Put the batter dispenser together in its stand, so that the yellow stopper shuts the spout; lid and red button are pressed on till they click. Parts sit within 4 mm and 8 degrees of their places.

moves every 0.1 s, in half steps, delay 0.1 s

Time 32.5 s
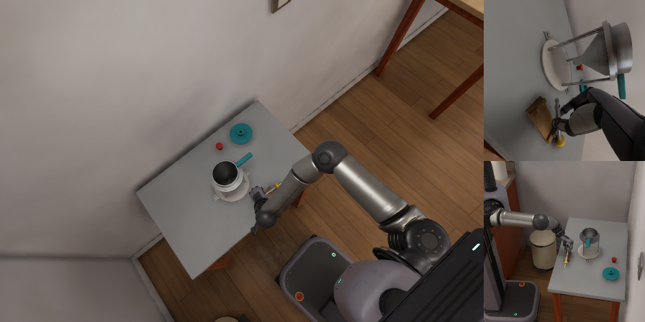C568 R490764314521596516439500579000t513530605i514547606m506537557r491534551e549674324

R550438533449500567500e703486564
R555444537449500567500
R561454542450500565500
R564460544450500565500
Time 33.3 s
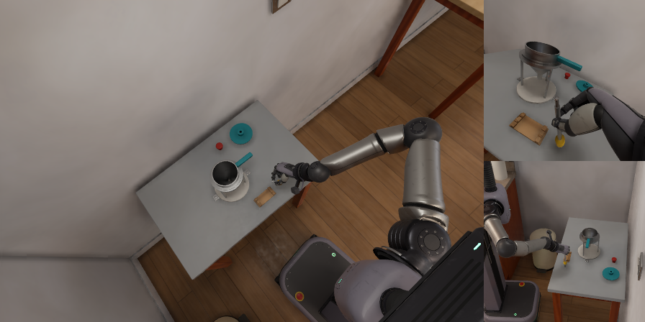C568 R504749325456584467439500579000t513530605i514547606m506537556r491535550e603677330

R484384526478500531500
R449376513
R423374502
R413376499e432410514
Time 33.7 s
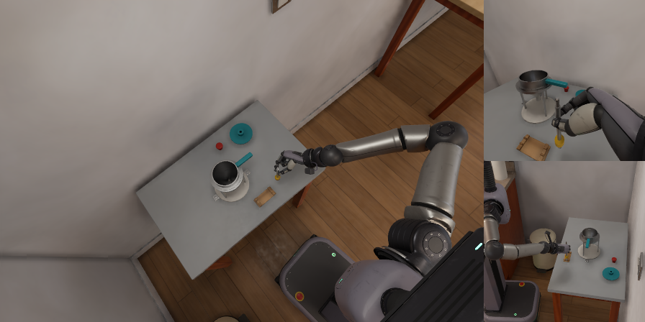C568 R503731330441567455439500579000t513530605i514547606m506537556r491535550e610670327

R408378500e421400508
R403382499e410394500
R393390499e395394490
R385404500e380398480
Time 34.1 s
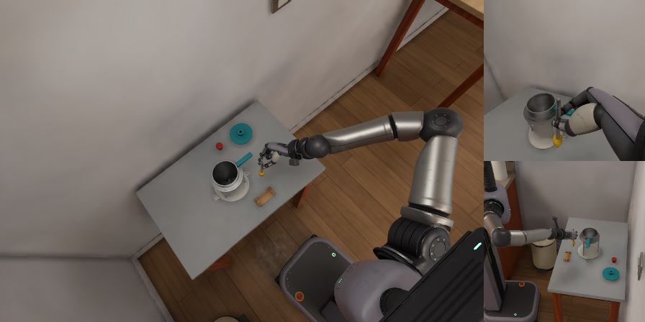C568 R489713330441566454439500579000t513530605i514547606m506537556r491535550e596654328

R372432499e367422477
R365460499e360450477
R374484496e368476479
R396496496e391492479
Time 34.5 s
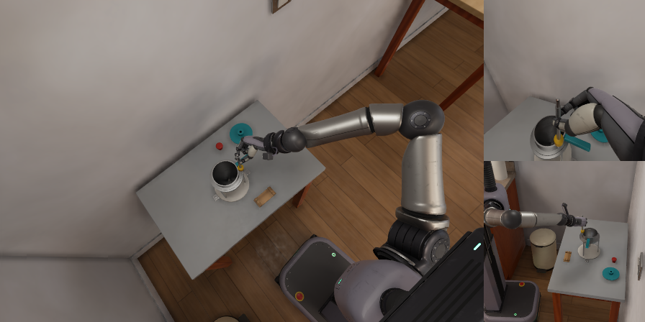C568 R469703331441567455439500579000t513530605i514547606m506537556r491535550e575643324

R431500496e429500486
R464500497e462504493
Re486504499
hold
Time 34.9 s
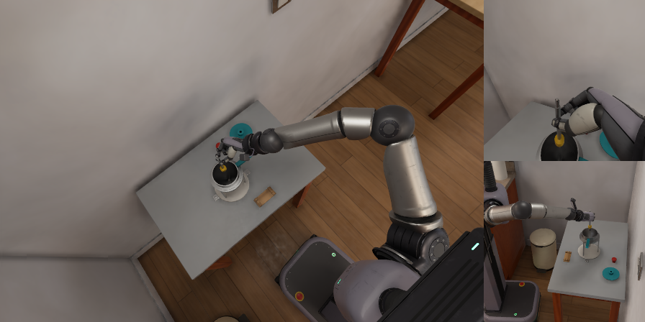C568 R459703330441567455439500579000t513530605i514547606m506537556r491535550e566643322

hold
hold
R500520497501500498500e503526515
R500544497t502507498e506552528
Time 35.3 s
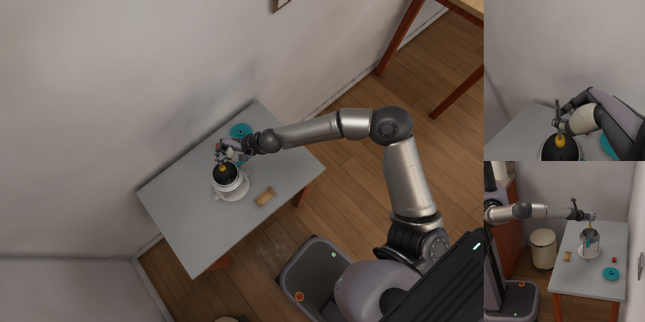C568 R458703330441567455439500579000t513530605i514547606m506537556r491535550e566643322

R500572500501500496500e505582538
R499590502e505598538
R500602500
R501606498501500498500
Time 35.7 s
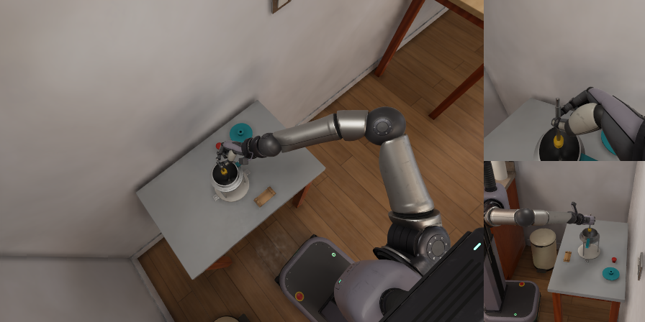C568 R458714331442568455439501579000t514530605i514547606m506537556r491535550e566657328

R500600497504500495500
R500590497508500491500
R497568495518500478500
R493546492528500466500e439462474
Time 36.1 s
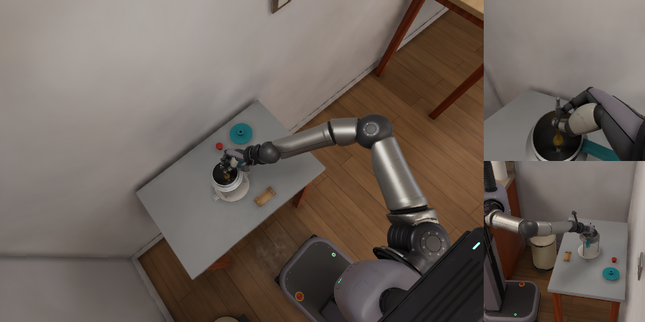C568 R458730331444571456439501579000t514530605i514547606m506537556r491535550e564668330

R493526492531500461500e429438463
R495516493530500463500e432440460
R500508497521500474500
hold
